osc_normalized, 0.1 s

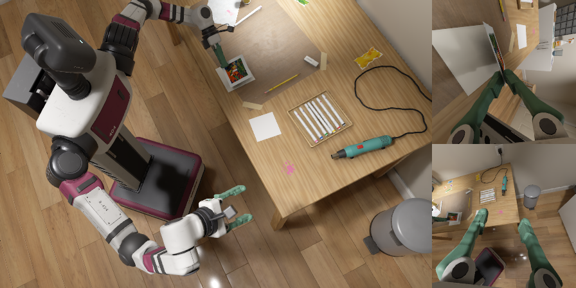R 568 -153 1199, 50 61 -61, 47 -78 -41, 60. L 298 427 840, 59 -58 -57, 41 -40 82, 2. Camera 643 -309 2147, -19 29 -94, 94 32 -9

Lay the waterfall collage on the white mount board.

[0.000, 0.000, 0.000, 0.000, 0.000, 0.000, -0.21, 0.001, 0.000, -0.022, 0.000, 0.000, 0.000, 1.00]
